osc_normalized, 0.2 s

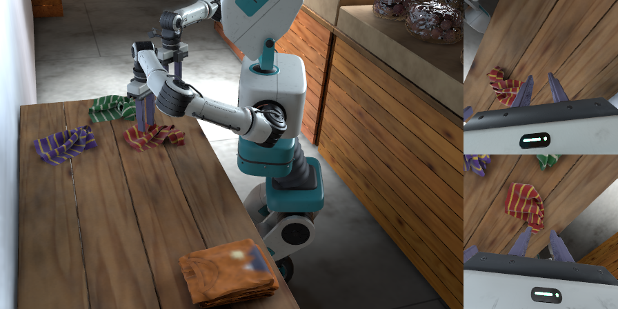R 401 -157 998, -1 0 -100, -58 -82 0, 50. L 449 84 977, 0 0 -100, 40 92 0, 40. Base. Camera 107 1638 1864, 3 -85 -53, -100 -7 6

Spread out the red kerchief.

[-0.039, 0.057, -0.154, 0.064, 0.048, -0.185, 0.22, 0.038, -0.146, -0.161, 0.005, 0.011, -0.101, 0.43, 0.000, 0.000, 0.000]
